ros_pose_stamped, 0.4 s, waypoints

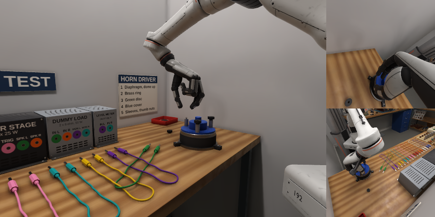R 353 -524 946, 0 2 -100, -99 16 1, 31, tips 21 40 176, 34 93 178, 9 93 178, -14 57 94, -30 56 84. Base. Camera 422 260 1038, 4 -99 -14, -100 -4 0
pose: {position: {x: 0.3527, y: -0.5243, z: 0.9458}, orientation: {x: -0.647, y: 0.762, z: 0.007, w: 0.004}}
gripper: {position: 0.0313}
thumb: {thumb_x: 0.0207, thumb_y: 0.0403, thumb_z: 0.1763}
index: {index_x: 0.0336, index_y: 0.0931, index_z: 0.1778}
middle: {middle_x: 0.0092, middle_y: 0.0927, middle_z: 0.1777}
ring: {ring_x: -0.0139, ring_y: 0.0568, ring_z: 0.0938}
little: {little_x: -0.0303, little_y: 0.0557, little_z: 0.0841}
base: {forward: 0.0000, left: 0.0000, turn_left: 0.000}

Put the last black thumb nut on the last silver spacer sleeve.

pose: {position: {x: 0.4014, y: -0.5529, z: 0.9160}, orientation: {x: -0.740, y: 0.672, z: 0.004, w: 0.000}}
gripper: {position: 0.0309}
thumb: {thumb_x: 0.0204, thumb_y: 0.0403, thumb_z: 0.1765}
index: {index_x: 0.0336, index_y: 0.0931, index_z: 0.1777}
middle: {middle_x: 0.0087, middle_y: 0.0925, middle_z: 0.1776}
ring: {ring_x: -0.0139, ring_y: 0.0570, ring_z: 0.0934}
little: {little_x: -0.0304, little_y: 0.0562, little_z: 0.0836}
base: {forward: 0.0000, left: 0.0001, turn_left: 0.000}
